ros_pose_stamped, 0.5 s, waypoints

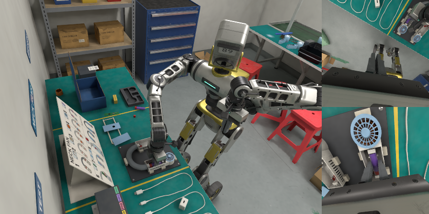R 506 61 27, 0 0 -100, 24 97 0, 17. L 327 259 332, 0 0 -100, 0 -100 0, 4. Base. Camera 980 554 983, -53 -55 -65, -76 64 8
right_pose: {position: {x: 0.5064, y: 0.0606, z: 0.0268}, orientation: {x: 0.122, y: 0.992, z: 0.000, w: 0.002}}
right_gripper: {position: 0.0167}
left_pose: {position: {x: 0.3269, y: 0.2586, z: 0.3321}, orientation: {x: 1.000, y: 0.000, z: 0.000, w: 0.001}}
left_gripper: {position: 0.0039}
base: {forward: 0.0000, left: 0.0000, turn_left: 0.000}

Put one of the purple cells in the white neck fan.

right_pose: {position: {x: 0.5055, y: 0.0602, z: 0.0273}, orientation: {x: 0.122, y: 0.992, z: -0.004, w: -0.001}}
right_gripper: {position: 0.0267}
left_pose: {position: {x: 0.3278, y: 0.2588, z: 0.3319}, orientation: {x: 1.000, y: 0.000, z: 0.000, w: 0.001}}
left_gripper: {position: 0.0069}
